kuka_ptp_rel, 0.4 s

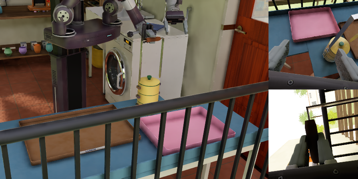R joints -49 37 33 79 87 -87 -122, 519 6 401, 81 -59 -2, -2 0 -100, 22. L joints 21 18 14 107 77 45 52, 531 207 407, 57 -51 -64, -70 -71 -6, 94. Torso joints 785. Base. Camera 1448 -1246 851, -57 70 -43, 76 65 6

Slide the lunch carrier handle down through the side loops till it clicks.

R: PTP_REL {A1 0.04, A2 5.31, A3 1.19, A4 -2.62, A5 -0.24, A6 -0.22, A7 3.89}
R: GRIP(0.0)
L: PTP_REL {A1 -0.01, A2 -0.08, A3 0.02, A4 0.07, A5 0.03, A6 -0.02, A7 -0.04}
